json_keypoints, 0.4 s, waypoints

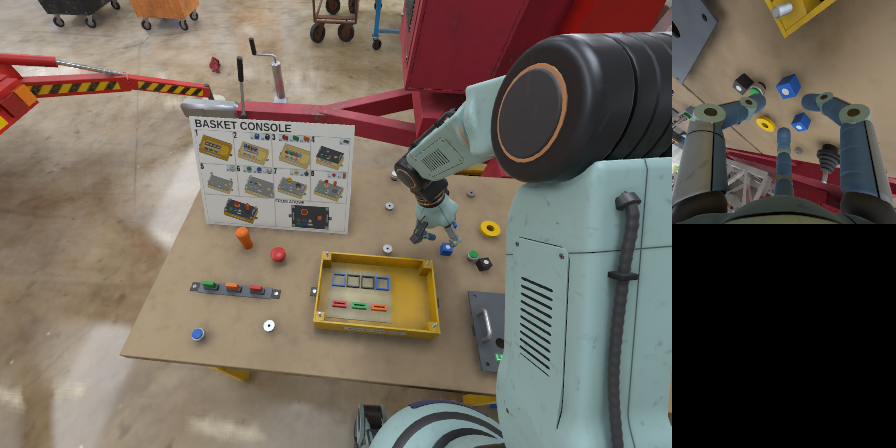R 466 -23 84, -2 -47 -88, 88 41 -24, 46, tips 0 -32 147, 27 15 147, -27 15 147. Base. Camera 42 218 701, 57 5 -82, 10 -100 0
{"arm": {"points": [468.1, 32.9, 190.1, 436.5, -36.7, 91.8, 495.0, -9.4, 76.1], "thumb": [0.0, -31.6, 146.7], "index": [26.9, 15.5, 146.5], "middle": [-27.0, 15.3, 146.8]}, "base": [0.0, 0.0, 0.000]}

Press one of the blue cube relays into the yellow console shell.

{"arm": {"points": [459.1, -25.7, 200.5, 438.8, -68.4, 84.6, 487.9, -16.5, 79.0], "thumb": [0.0, -34.2, 146.7], "index": [29.3, 16.6, 146.5], "middle": [-29.4, 16.5, 146.8]}, "base": [-0.2, 0.0, 0.000]}
